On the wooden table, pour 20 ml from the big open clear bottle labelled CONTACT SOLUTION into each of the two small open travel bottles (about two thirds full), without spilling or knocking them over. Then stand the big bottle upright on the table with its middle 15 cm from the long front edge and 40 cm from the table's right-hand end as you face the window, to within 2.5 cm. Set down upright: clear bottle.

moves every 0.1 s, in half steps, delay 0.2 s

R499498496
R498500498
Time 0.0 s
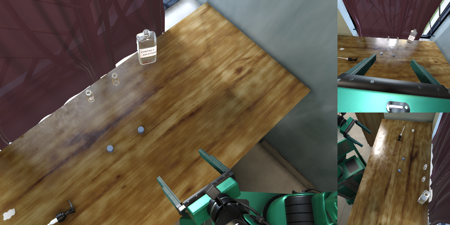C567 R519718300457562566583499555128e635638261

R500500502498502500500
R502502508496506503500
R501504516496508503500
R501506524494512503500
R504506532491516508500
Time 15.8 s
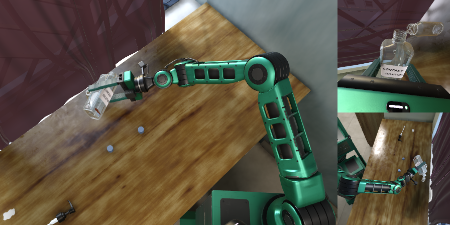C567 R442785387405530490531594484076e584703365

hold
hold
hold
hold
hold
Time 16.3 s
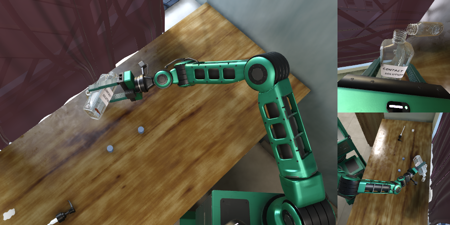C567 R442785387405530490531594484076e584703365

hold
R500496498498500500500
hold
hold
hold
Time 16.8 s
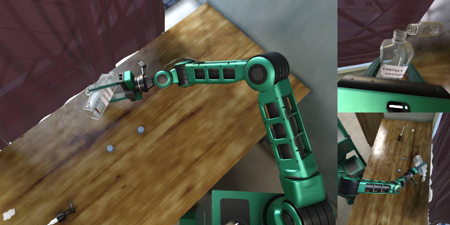C567 R441785387405530489531594484076e584703365

hold
hold
hold
hold
hold
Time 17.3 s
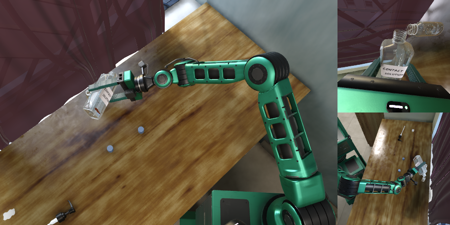C567 R441785387405529489531594483076e584703365

hold
hold
hold
hold
hold
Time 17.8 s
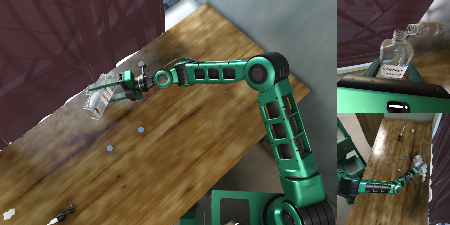C567 R441785387405529489531594483076e584703365

hold
R502500498506500499500
R502506498510500498500
R500508498511500496500
R500508498511500494500
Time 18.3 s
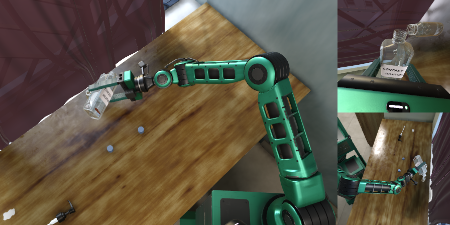C567 R442785387405530490531594485076e584703365

R499504496509500496500
R502502498507500497500
hold
hold
hold
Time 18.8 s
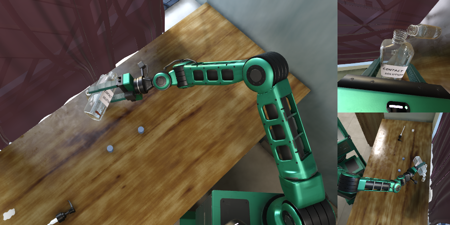C567 R442787387406534493534594493076e581700363

hold
hold
hold
hold
hold
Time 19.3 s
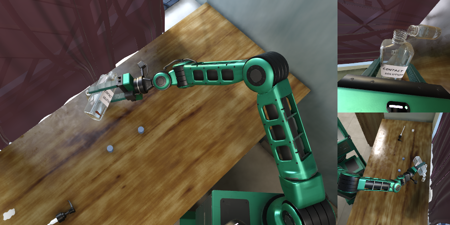C567 R442787387406535493535593494076e581699362

hold
hold
hold
hold
hold
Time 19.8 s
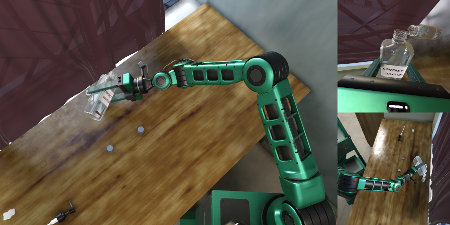C567 R442787387406535493535593494076e581699362

hold
hold
hold
hold
R499494496
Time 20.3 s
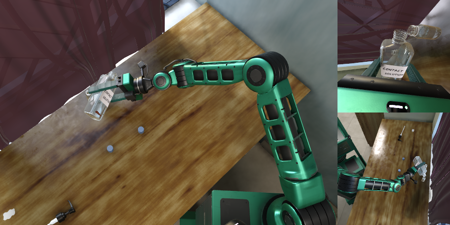C567 R442787387406535493535593494076e581699362

R499488494
R500482490502502500500
R501476484
R499470476502502500500
R496468468502502500500
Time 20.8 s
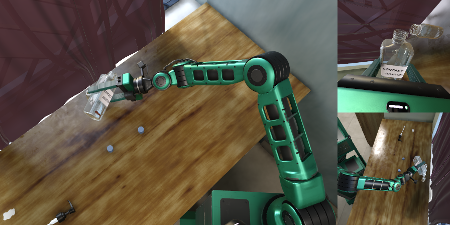C567 R442786386406535494535593494076e581698361

R488466458502502500500
R480468449504504497500e493484487
R470472449504504497500e483488485
R460480453504504499500e471496485
R449490459504504499500e461512489
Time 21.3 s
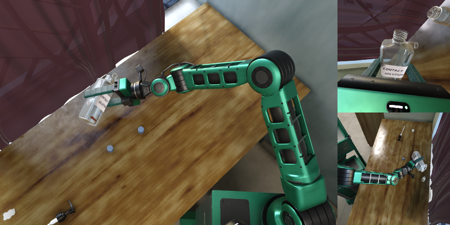C567 R439778377407536497536593496076e581688355

R443500468504506497500e456524496
R443510480504506497500e455534500
R447518488
R455520498502504500500
R460522502
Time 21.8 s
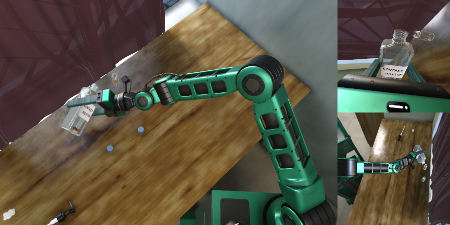C567 R425777368407537502537593497076e570687349

R470522502502502500500
R478522502502502500500
R484516501
R490514500
R496510501500502500500
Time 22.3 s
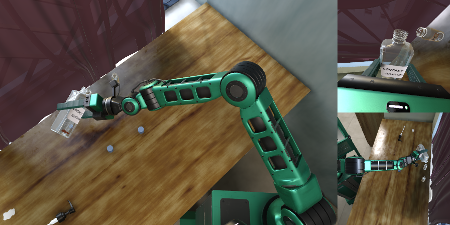C567 R416783369408538505538593498076e562695349

R500504500
hold
R500498498
hold
hold
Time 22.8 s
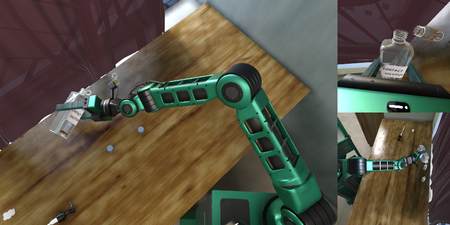C567 R414786369408538506538593498076e560697349

hold
hold
hold
R502496500
hold
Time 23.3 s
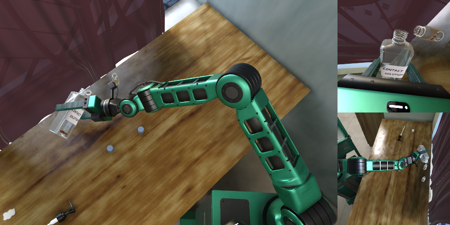C567 R414786369408538506538593498076e560697349

hold
hold
hold
hold
hold
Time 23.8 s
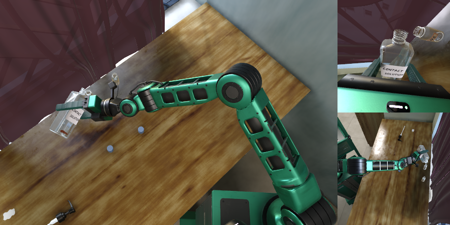C567 R414786369408538506538593498076e560697349

hold
hold
hold
hold
hold
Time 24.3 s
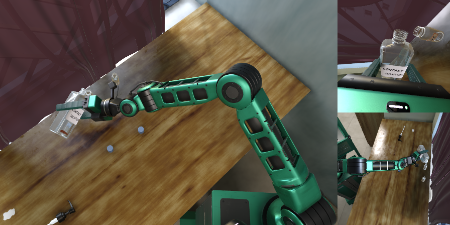C567 R414786369408538506538593498076e560697349

R499498496496500501500
R499498496494500503500
R502498498494500503500
R502496498493500503500
R500496498493500503500
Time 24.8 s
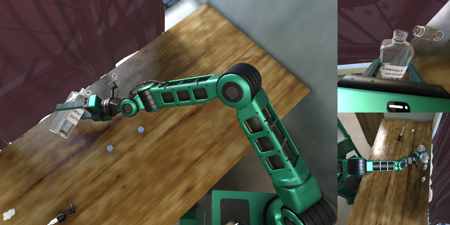C567 R414786369407537505537593496076e560698350

R500498498493500505500
R501498496493500505500
R502498498493500503500
R502496498494500503500
R502498498494500503500
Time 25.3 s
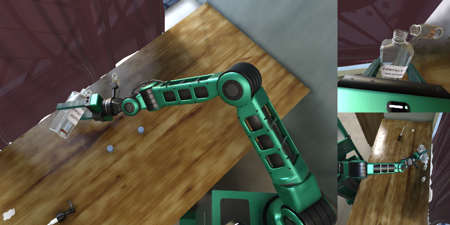C567 R414786369406534503533594490076e561700353

R500498498
R500498498498500500500
hold
hold
hold
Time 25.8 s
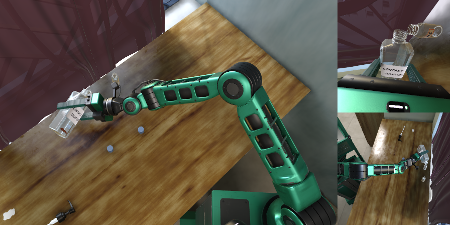C567 R414786369405532501531594486076e562702354

hold
hold
hold
hold
hold
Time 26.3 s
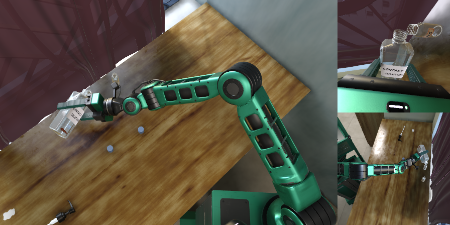C567 R414786369405532501531594486076e562702354

hold
R500496500498500500500
R500496500494500503500
R500494498494500503500
R500490498494500503500
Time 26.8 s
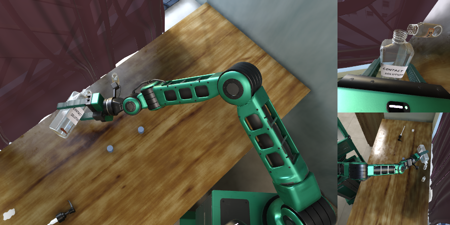C567 R414786369405532501531594485076e562702354

R500488498494500503500
R502492498494498503500
hold
hold
hold
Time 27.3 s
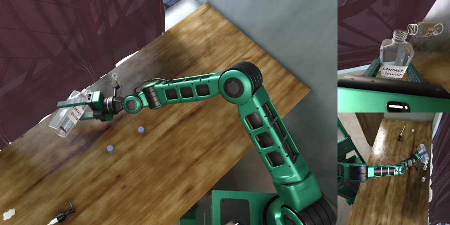C567 R414785369404529499529594480076e563704356

hold
hold
hold
hold
hold
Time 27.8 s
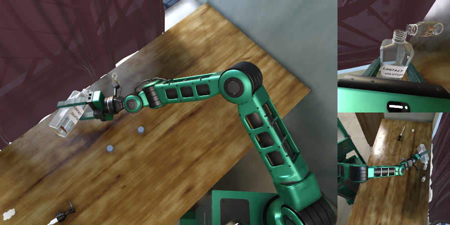C567 R414785369404529499529594480076e563704356

hold
R500496498
R500494498498502500500
hold
hold
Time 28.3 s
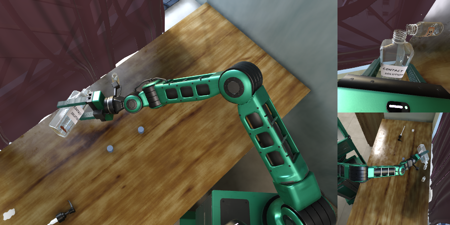C567 R414785369404529499529594480076e563704356

hold
hold
hold
hold
hold
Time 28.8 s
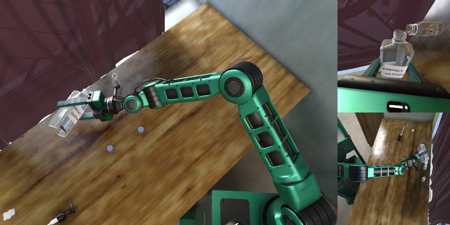C567 R414784369404529499528594479076e564704356

hold
hold
hold
hold
hold
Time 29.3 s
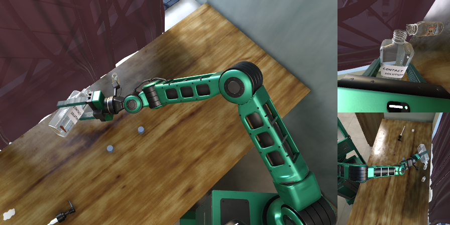C567 R414784369404529499528594479076e564704356

hold
hold
hold
hold
hold
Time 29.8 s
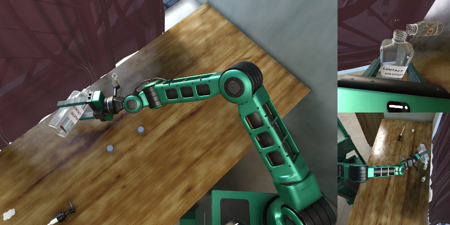C567 R414784369404529499528594479076e564704356

hold
hold
hold
hold
hold
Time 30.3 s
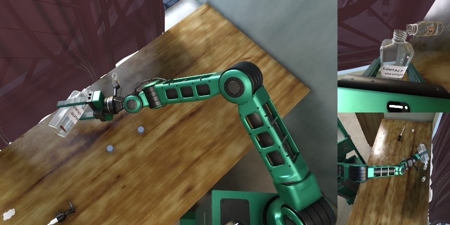C567 R414784369404529499528594479076e564704356

hold
hold
hold
hold
R500502498504500499500
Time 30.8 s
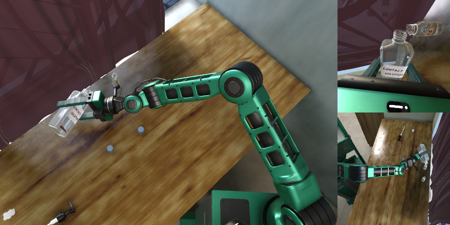C567 R414784369404529499528594479076e564704356

R500506498509500496500
R502508498511500494500
R502506498511500494500
R500506498509500494500
R499504496507500497500
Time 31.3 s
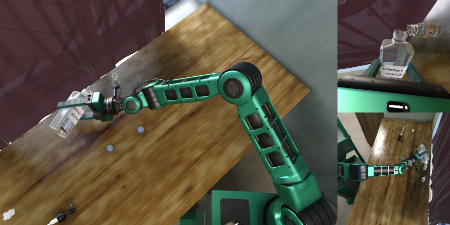C567 R414786369405531501531594484076e562702354

hold
hold
hold
hold
hold
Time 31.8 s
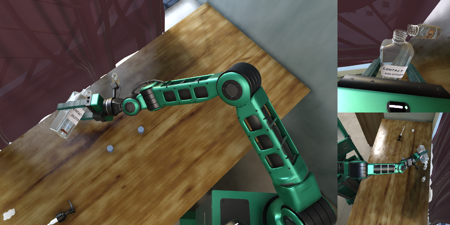C567 R414787369406533502533594489076e561701353

hold
hold
hold
hold
hold
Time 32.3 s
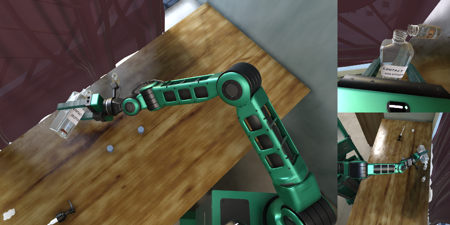C567 R414787369406533502533594489076e561701353

hold
hold
hold
hold
hold
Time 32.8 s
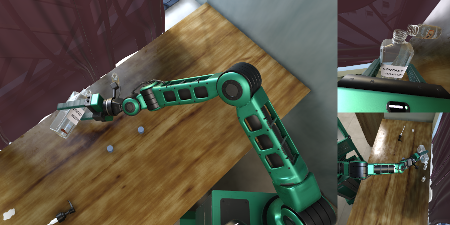C567 R414787369406533502533594489076e561701353

hold
hold
hold
hold
R504490497
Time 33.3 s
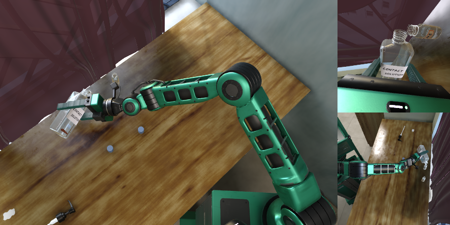C567 R414787369406533502533594489076e561701353

R509482496500500498500
R520478496503504493500e516482501
R532480496506510487500
R548482493506514480500
R561484490508518476500
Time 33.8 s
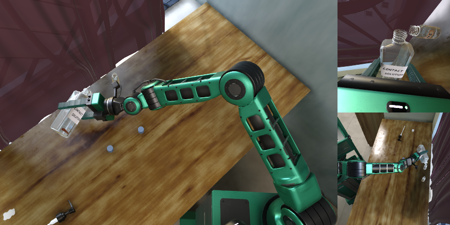C567 R417784369406535504535593490076e563697352

R574486492509520474500
R578488493509520474500
R582492492509520474500
R584492492509520474500e518450454
R584492494509520472500
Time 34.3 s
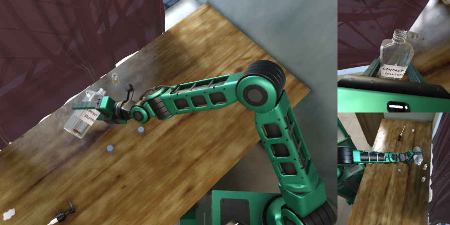C567 R432781368416551519550586490076e568675337

R584492494509520474500
R588492493509520474500
R591494497507520474500
R589494497507520474500
R589494495509520474500
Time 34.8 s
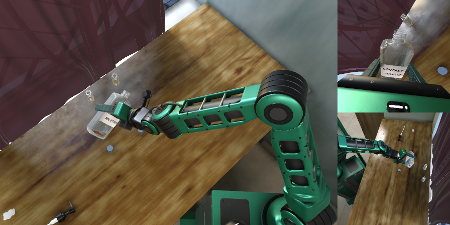C567 R458779366438567540568572486076e573660319

R593494494509522474500
R593494496509522474500
R591496497509520474500
R591496497507520474500
R593494498507520474500
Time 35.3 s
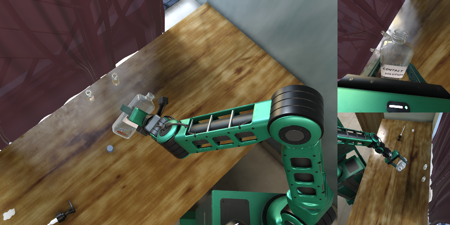C567 R482778366463575555580556477076e575652306

R593494498509520474500e492504502
R591496499509520474500
R591496499509520474500
R593494498509520474500
R594494500509520474500
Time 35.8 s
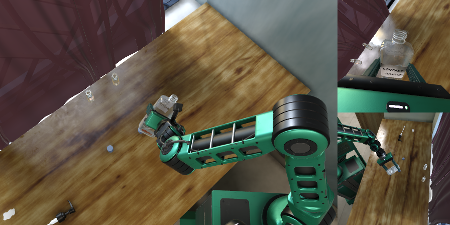C567 R507776366492575566586539466076e574650300

R592496501507520474500
R592496501507520474500
R590496501509520474500
R592496503509522474500
R590496501509520474500
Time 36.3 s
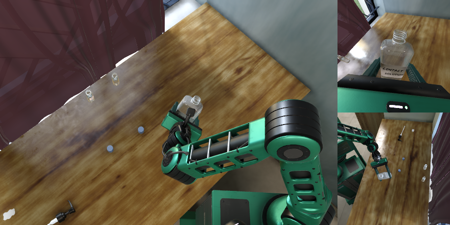C567 R532775367520568570586522454076e570652298

R590498503509520474500e456528513
R588500503509520474500e447530500
R589504505509520474500e443536499
R585508506508518478500e445538502
R579514509507516482500e449538508
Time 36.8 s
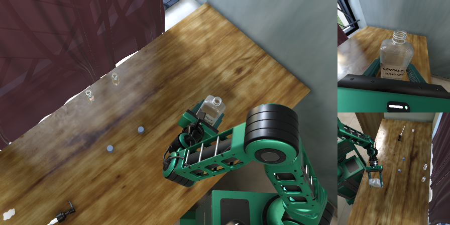C567 R557775369548553569579507439076e560657297

R561526509504508489500e461536522
R544536506e474532535
R525530501e482526534
R508522500
R500514498
